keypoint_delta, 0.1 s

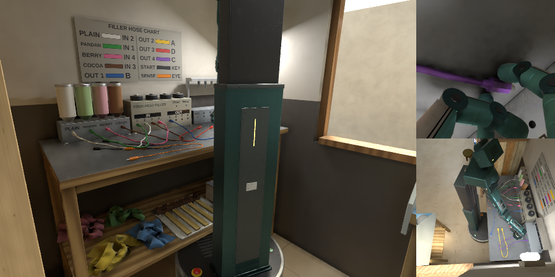R 60 287 1519, -34 91 26, -72 -42 55, 35, tips 0 29 106, 20 12 153, -21 12 152. Base. Camera 298, 0 25 97, 100 -1 0

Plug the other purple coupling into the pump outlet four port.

R500500500494496505506503496t500500500i492495500m509495501 B500500500
